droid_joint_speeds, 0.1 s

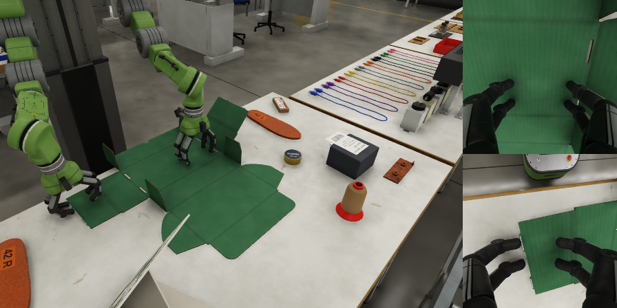R joints 18 5 39 50 152 118 39, 524 -296 4, 3 20 -98, 11 97 20, 48, tips 18 -34 131, 18 31 131, -18 30 130, -18 -31 131. L joints -13 16 38 37 36 -110 -41, 575 79 17, 1 -1 -100, 0 100 -1, 83, tips 18 50 146, 18 -50 147, -18 -50 146, -18 51 147. Torso joints 793. Base. Camera 1258 -469 663, -55 58 -60, 71 70 3

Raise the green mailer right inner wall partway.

[-0.05, 0.10, 0.05, -0.16, -0.21, 0.22, -0.06, 0.72, 0.000, 0.000, 0.000, 0.000, 0.000, 0.000, 0.000, 0.000, 0.000, 0.000, 0.000, 0.000, 0.00, -0.01, 0.01, 0.01, 0.00, 0.00, 0.00, 0.36, 0.000, 0.000, 0.000, 0.000, 0.000, 0.000, 0.000, 0.000, 0.000, 0.000, 0.000, 0.000, 0.000, 0.000, 0.000, 0.00]
